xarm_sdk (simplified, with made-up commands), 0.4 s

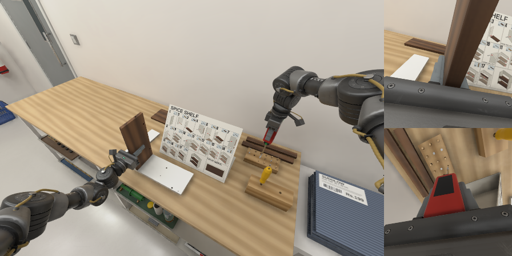R 644 -432 235, 0 -1 -100, -72 70 0, 42. L 718 202 139, 83 -56 -2, -56 -83 1, 15. Base. Head -6 42. Camera 136 -8 773, 74 -7 -67, -10 -100 0
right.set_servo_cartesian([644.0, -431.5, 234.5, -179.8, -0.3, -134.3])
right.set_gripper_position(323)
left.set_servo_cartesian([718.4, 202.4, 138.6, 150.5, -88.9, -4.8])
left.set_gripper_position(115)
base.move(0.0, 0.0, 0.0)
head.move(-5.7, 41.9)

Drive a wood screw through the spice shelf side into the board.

right.set_servo_cartesian([642.4, -431.4, 236.8, -179.7, -0.2, -134.3])
right.set_gripper_position(246)
left.set_servo_cartesian([712.1, 193.4, 166.8, 101.2, -69.9, 45.0])
left.set_gripper_position(0)
